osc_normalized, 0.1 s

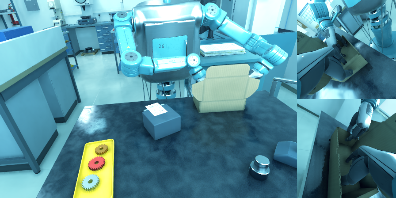R 409 133 17, -1 0 -100, 69 73 0, 37, tips 14 10 124, 15 81 125, 7 44 73. L 441 259 44, 0 -2 -100, 15 99 -2, 3, tips 17 -36 123, 16 -62 125, 7 -45 63. Base. Camera 1129 -250 477, -87 9 -48, 15 99 -8

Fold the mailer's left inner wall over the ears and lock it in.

[0.000, 0.000, 0.000, 0.000, 0.000, 0.000, 0.24, 0.000, 0.000, 0.000, 0.000, 0.000, 0.000, 0.000, 0.000, 0.000, 0.000, 0.002, 0.003, -0.121, 0.012, 0.000, 1.00, 0.000, 0.000, 0.000, 0.000, 0.000, 0.000, 0.000, 0.000, 0.000, 0.000, 0.000, 0.000]
